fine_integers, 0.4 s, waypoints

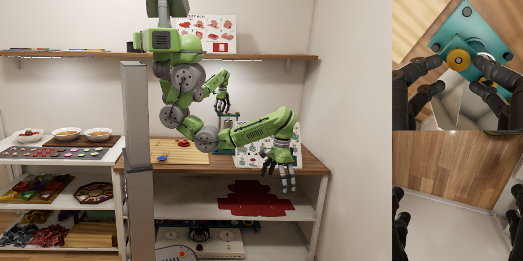R 379 -422 1014, 0 0 -100, 0 100 0, 126, tips 18 -74 147, 18 74 147, -18 74 147, -18 -74 147. L 531 471 1078, 2 1 -100, 91 41 2, 36, tips 19 26 146, 18 -26 147, -18 -24 146, -18 24 146. Base. Camera -233 -1230 1522, 31 90 -30, 95 -32 1
37872,-42248,101424,1,-31397,-9,12610,1844,-7384,14667,1842,7366,14673,-1842,7367,14673,-1842,-7366,14673,53057,47085,107773,16980,26369,321,3610,1864,2574,14620,1842,-2636,14666,-1842,-2391,14582,-1842,2408,14593,0,0,0

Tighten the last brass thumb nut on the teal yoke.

37875,-42268,101415,-1,-31397,-14,12610,1844,-7381,14669,1842,7362,14675,-1842,7362,14675,-1842,-7362,14675,54083,48363,107824,3612,31052,211,3605,1864,2643,14606,1842,-2628,14592,-1842,-2626,14697,-1842,2498,14606,2,-11,2
